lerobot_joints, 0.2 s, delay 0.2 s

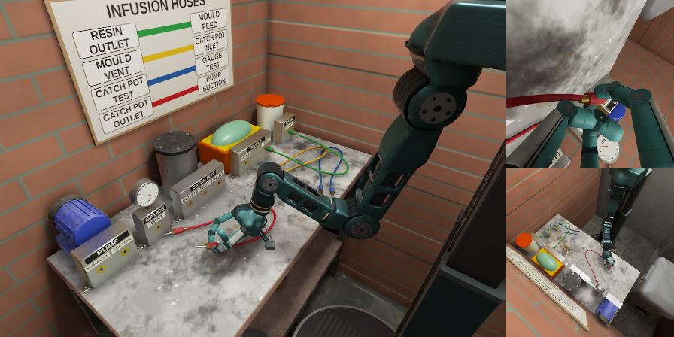R joints -32 5 118 9 -107 -27, 406 300 73, 38 75 -54, 25 48 84, 25, tips 0 30 107, 14 8 150, -15 9 151. Torso joints 710. Base. Camera -16 649 705, 53 -63 -57, -77 -64 0
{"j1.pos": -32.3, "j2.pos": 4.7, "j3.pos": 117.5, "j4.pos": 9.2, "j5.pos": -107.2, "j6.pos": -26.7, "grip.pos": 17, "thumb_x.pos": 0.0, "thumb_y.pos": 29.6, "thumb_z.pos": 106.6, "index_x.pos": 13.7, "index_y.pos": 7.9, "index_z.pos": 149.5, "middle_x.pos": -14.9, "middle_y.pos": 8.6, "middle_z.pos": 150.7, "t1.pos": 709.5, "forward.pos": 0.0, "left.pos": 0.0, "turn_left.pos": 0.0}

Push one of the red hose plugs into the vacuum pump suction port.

{"j1.pos": -37.8, "j2.pos": 15.6, "j3.pos": 102.6, "j4.pos": 19.3, "j5.pos": -106.5, "j6.pos": 1.1, "grip.pos": 7, "thumb_x.pos": 0.0, "thumb_y.pos": 29.6, "thumb_z.pos": 107.1, "index_x.pos": 1.8, "index_y.pos": 1.6, "index_z.pos": 143.0, "middle_x.pos": -1.9, "middle_y.pos": 1.6, "middle_z.pos": 143.5, "t1.pos": 709.5, "forward.pos": -0.1, "left.pos": 0.0, "turn_left.pos": 0.0}
